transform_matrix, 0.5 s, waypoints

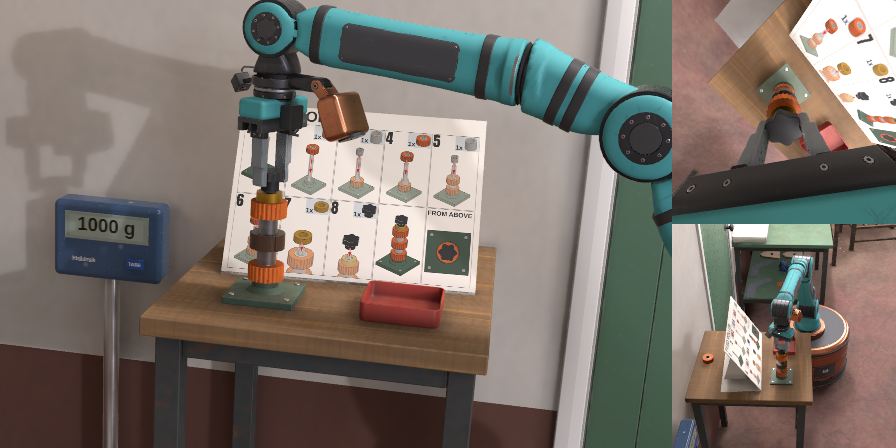R 904 184 193, 0 0 -100, -7 -100 0, 42. Base. Camera -6 1515 528, 50 -83 -24, -85 -52 6
matrix: 0.998 -0.066 0.001 0.904 -0.066 -0.998 -0.002 0.184 0.001 0.002 -1.000 0.193; gripper: 0.042
base: 0.000 0.000 0.000

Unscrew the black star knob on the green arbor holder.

matrix: 0.998 -0.066 0.000 0.904 -0.066 -0.998 -0.003 0.183 0.000 0.003 -1.000 0.193; gripper: 0.060
